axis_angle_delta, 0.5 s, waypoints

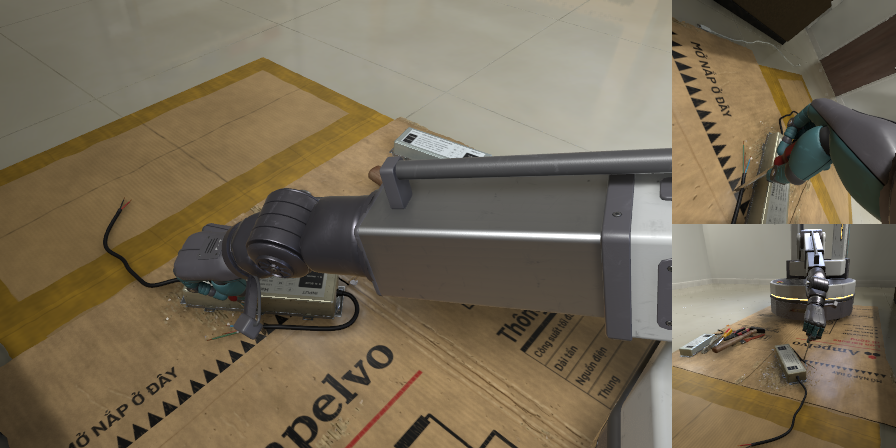R 751 217 109, 21 -21 -96, 89 44 10, 11, tips 10 11 125, 20 36 104, 6 39 104, -8 24 82, -17 29 64. Camera 325 434 655, 51 -53 -68, -72 -69 0

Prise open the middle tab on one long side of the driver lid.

position: 0.0 -0.9 1.8; rotation: 0.97 -0.22 -0.08 6.5; gripper: 0.0; thumb: 0.7 3.7 -0.7; index: 0.0 -0.4 -0.4; middle: -0.1 -0.8 -0.6; ring: 0.0 0.0 0.0; little: 0.0 0.0 0.0
